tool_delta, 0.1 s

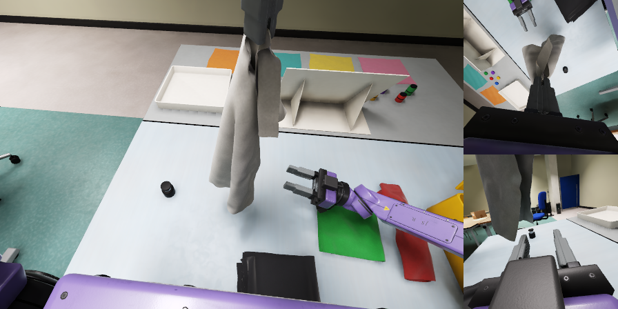R 168 517 288, -95 -11 30, 30 0 95, 45. L 31 104 252, 2 98 17, -79 12 -59, 3. Base. Head 6 54. Camera 684, 0 81 58, 100 0 0

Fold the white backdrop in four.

L500500500500500500503 B500500500
